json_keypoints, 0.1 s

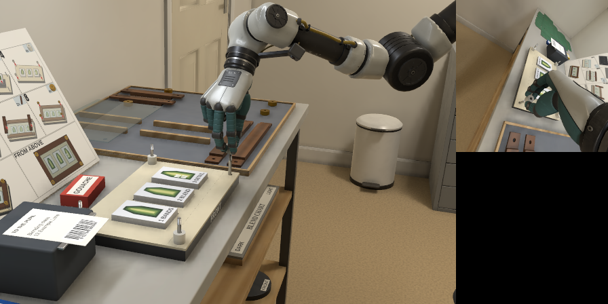R 590 -299 82, 1 1 -100, 76 65 1, 8, tips 15 34 124, 24 56 126, 6 58 125, -10 43 56, -22 42 51. Base. Camera 992 588 434, -38 -85 -35, -92 40 3
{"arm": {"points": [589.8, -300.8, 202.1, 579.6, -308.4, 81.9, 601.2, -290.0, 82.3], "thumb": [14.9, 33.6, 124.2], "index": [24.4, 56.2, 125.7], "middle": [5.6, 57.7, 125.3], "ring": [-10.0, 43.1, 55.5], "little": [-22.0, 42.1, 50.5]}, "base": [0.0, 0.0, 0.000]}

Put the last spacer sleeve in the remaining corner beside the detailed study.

{"arm": {"points": [590.8, -301.0, 199.2, 583.7, -305.7, 79.1, 598.9, -292.7, 79.3], "thumb": [16.7, 44.8, 120.8], "index": [22.7, 49.3, 123.3], "middle": [5.5, 52.8, 123.3], "ring": [-10.2, 43.4, 55.5], "little": [-21.6, 42.1, 50.5]}, "base": [0.0, 0.1, 0.000]}
